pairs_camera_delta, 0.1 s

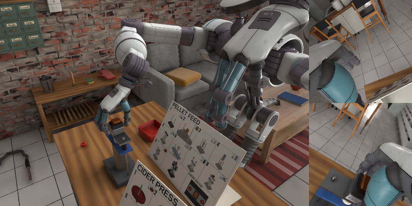R -155 93 913, 3 86 50, -85 29 -44, 66, tips 21 14 153, 34 101 155, 9 101 154. L 157 -3 425, 3 86 51, 76 -34 55, 119, tips 21 14 152, 30 -130 154, 6 -130 154. Base. Camera 793, -3 -86 -51

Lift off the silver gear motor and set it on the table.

R: position x=+0 y=+2 z=+1 grip=+1 thumb thumb_x=+0 thumb_y=+0 thumb_z=+0 index index_x=+0 index_y=+0 index_z=+0 middle middle_x=+0 middle_y=+0 middle_z=+0 | L: position x=+0 y=+0 z=+0 | base forward=+0 left=+0 turn_left=+0.0
